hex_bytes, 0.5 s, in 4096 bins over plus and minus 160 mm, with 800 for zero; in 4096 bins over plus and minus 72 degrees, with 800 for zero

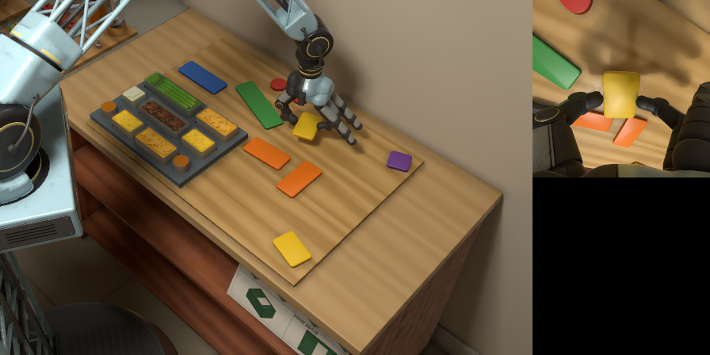R 131 1177 1215, 4 100 -1, 93 -4 -37, 51, tips 0 -41 163, 30 124 158, 0 33 161, -30 126 155. Base. Camera 1243, 1 75 66, 100 -2 0

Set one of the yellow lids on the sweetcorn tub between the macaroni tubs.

60A4ED5E781380A62BAE4800800812800800800800800800800800800800800800
